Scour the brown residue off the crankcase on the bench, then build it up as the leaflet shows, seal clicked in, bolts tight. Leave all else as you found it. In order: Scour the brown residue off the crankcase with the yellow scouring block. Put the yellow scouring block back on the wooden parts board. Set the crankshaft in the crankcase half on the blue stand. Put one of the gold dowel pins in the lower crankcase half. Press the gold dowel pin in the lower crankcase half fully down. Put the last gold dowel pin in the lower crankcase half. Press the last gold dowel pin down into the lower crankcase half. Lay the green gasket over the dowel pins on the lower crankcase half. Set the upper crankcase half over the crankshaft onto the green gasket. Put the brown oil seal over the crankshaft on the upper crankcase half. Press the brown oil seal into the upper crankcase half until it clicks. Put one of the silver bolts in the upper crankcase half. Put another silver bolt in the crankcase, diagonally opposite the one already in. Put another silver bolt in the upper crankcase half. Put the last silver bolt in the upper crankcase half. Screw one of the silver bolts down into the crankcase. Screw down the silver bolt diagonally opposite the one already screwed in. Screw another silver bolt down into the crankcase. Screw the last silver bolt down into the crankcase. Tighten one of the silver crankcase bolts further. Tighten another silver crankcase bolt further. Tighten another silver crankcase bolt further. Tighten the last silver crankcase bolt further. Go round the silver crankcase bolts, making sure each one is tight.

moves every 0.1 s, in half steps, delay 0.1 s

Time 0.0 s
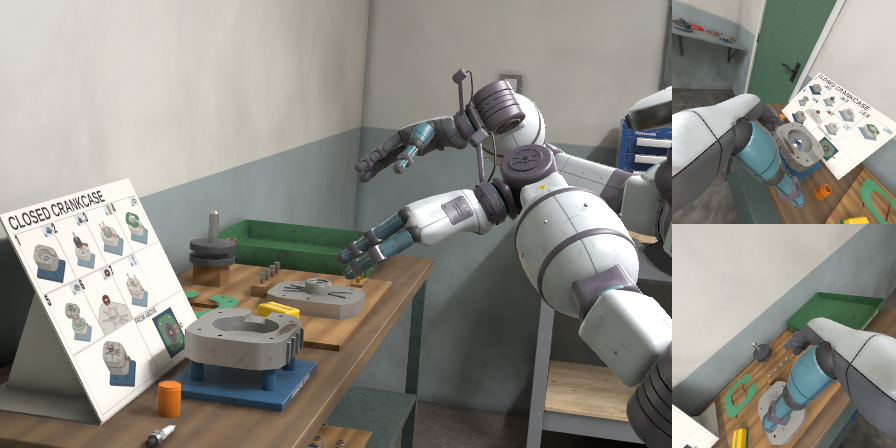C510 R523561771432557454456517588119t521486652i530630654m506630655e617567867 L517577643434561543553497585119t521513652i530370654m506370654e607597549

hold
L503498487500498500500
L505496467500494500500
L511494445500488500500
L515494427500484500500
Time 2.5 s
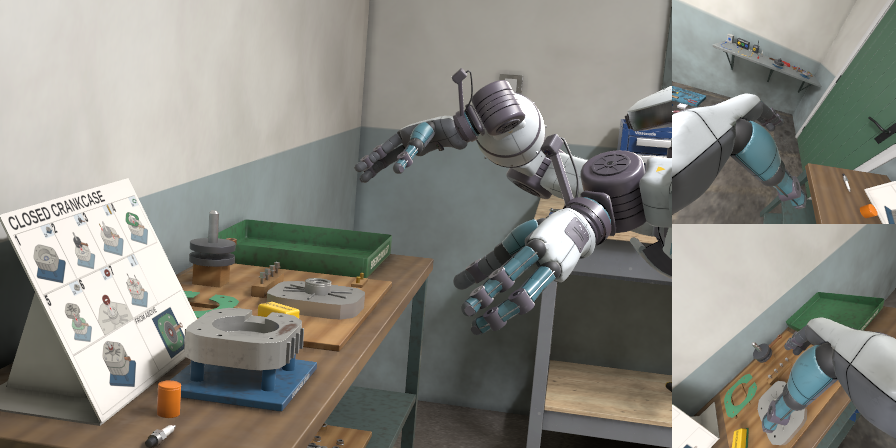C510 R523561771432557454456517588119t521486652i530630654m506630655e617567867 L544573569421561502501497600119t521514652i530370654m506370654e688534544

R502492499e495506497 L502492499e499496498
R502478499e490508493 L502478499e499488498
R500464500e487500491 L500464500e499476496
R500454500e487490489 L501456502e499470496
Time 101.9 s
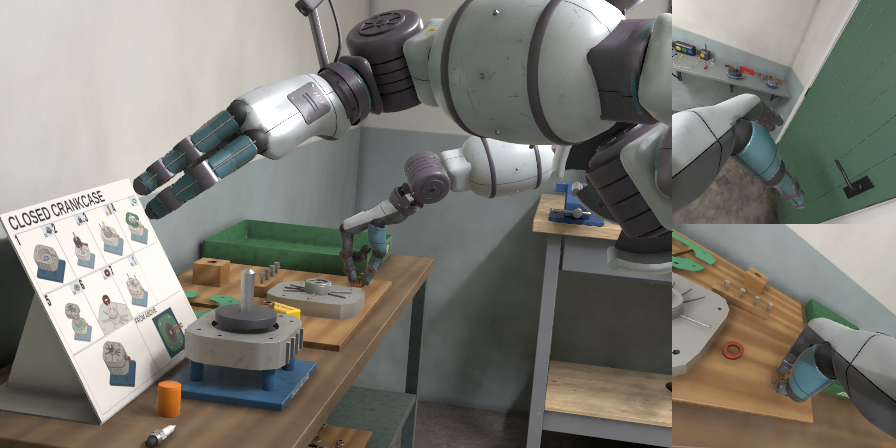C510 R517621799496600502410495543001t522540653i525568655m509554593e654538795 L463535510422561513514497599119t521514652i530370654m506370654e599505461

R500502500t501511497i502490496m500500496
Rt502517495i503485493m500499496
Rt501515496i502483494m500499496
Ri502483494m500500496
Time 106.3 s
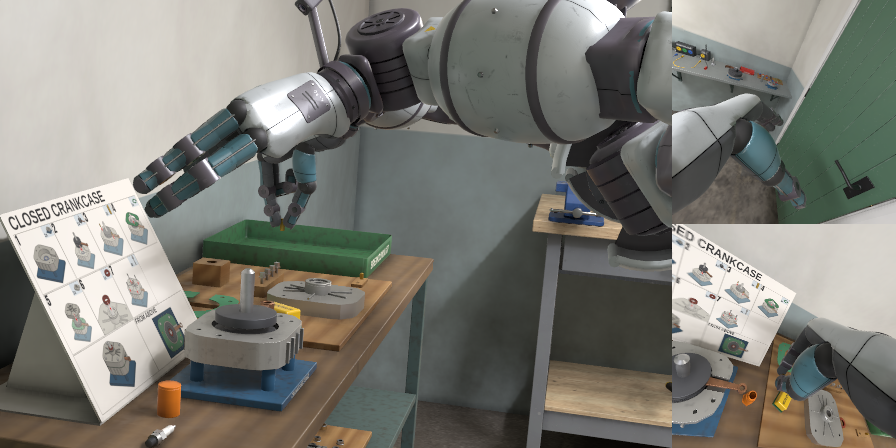C510 R479573678496600502410495543000t522544652i526566655m509556578e549523776 L463535510422561513514497599119t521514652i530370654m506370654e599504461

R466506386e402498406
R465502384e410496404
R466510386e417502400
R466512386e425502398
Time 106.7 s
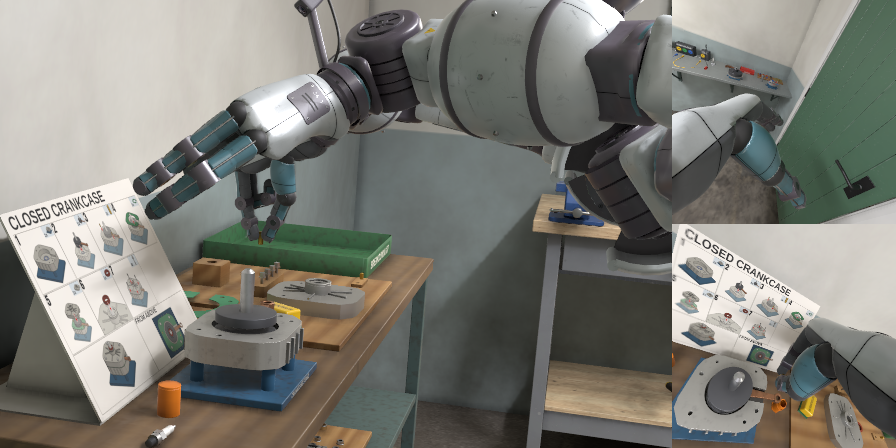C510 R472574654496600502410496543000t522544652i526566655m509556578e528522756 L463535510422561513514497599119t521514652i530370654m506370654e599505461

R467512388e435480396
R468516394e447462397
R471514404e456470405
R479530429
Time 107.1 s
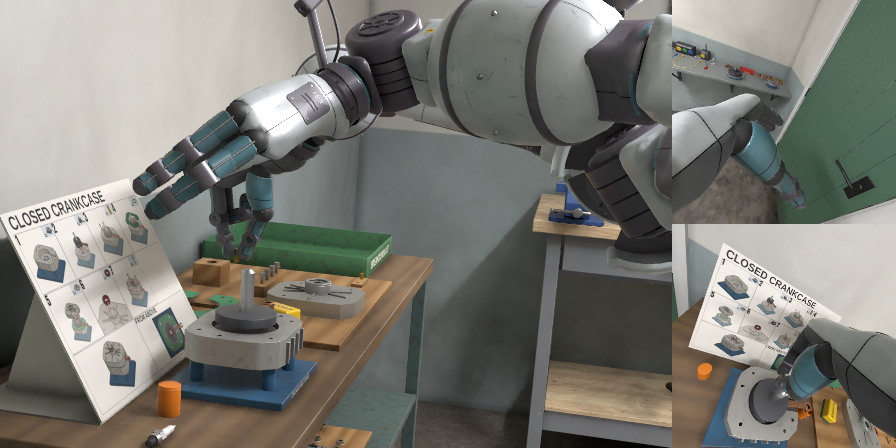C510 R465577632496600503410495543000t522544652i526566655m509556578e514519735 L463535510422561513514497599119t521514652i530370654m506370654e599505461

R487554457
R492562482
R498568497t505509498i500491497e494536497
R501558502t503505499i499495498e497526499
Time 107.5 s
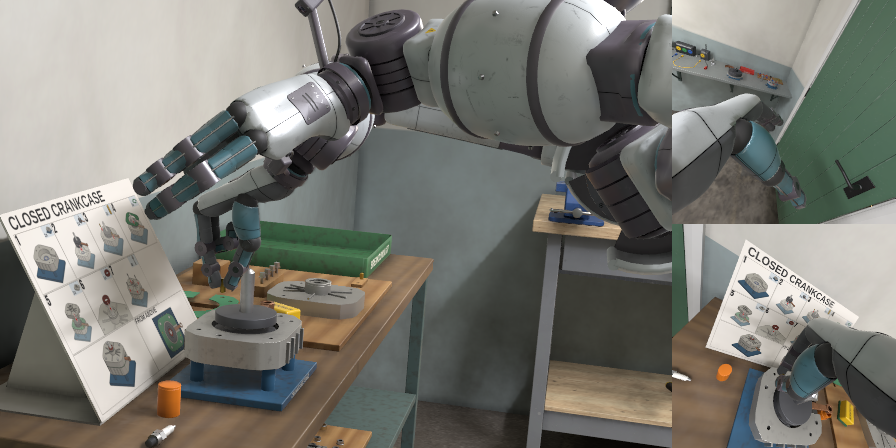C510 R463587624496600502410496543000t522544652i526566655m509556578e509522724 L463535510422561513514497599119t521514652i530370654m506370654e599505461

R502542499t503505499
R502522499
hold
hold
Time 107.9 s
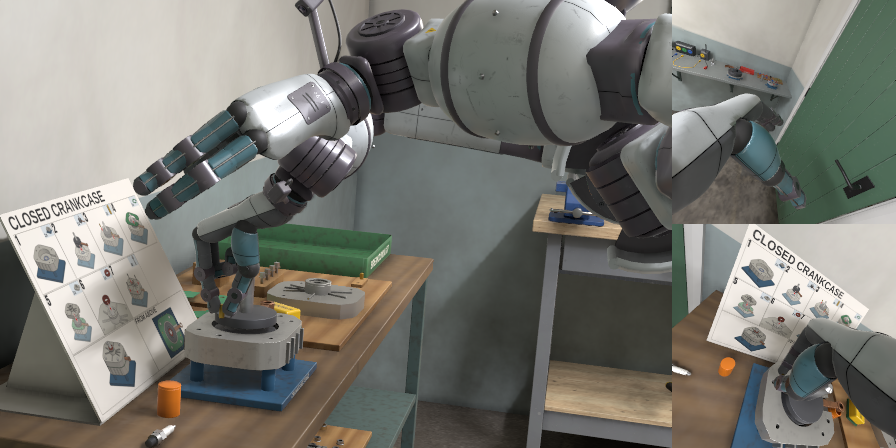C510 R463595624496600502410495543000t524543653i525567655m509556578e508527724 L463535510422561513514497599119t521514652i530370654m506370654e599505461

R500500500
hold
R502506499
R503514501t500506498
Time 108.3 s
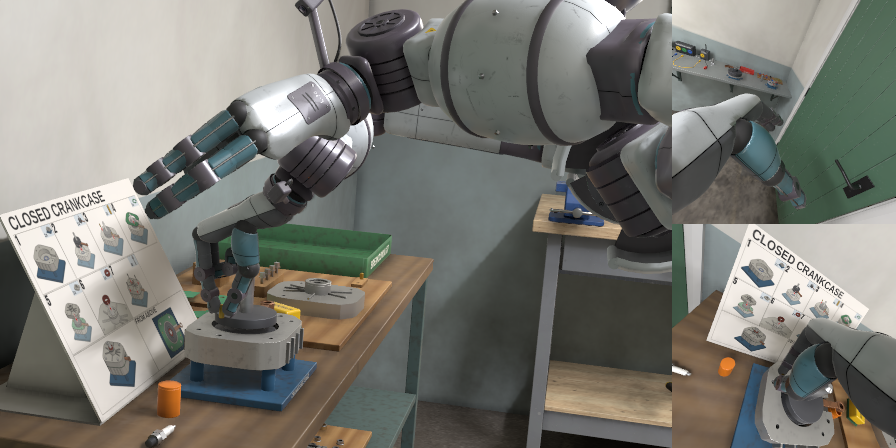C510 R463595624496600502410495543000t524543653i525567655m509556578e508527724 L463535510422561513514497599119t521514652i530370654m506370654e599505461

R505520502
R505520502
R504516503
hold
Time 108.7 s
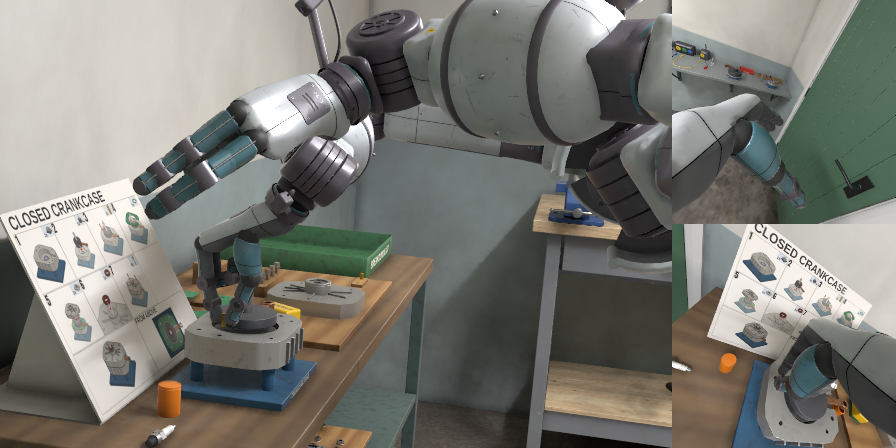C510 R464599624496600502410495543000t523544653i525567655m509556578e508529724 L463535510422561513514497599119t521514652i530370654m506370654e599505461

hold
hold
hold
R500502500t499505499
R500506500
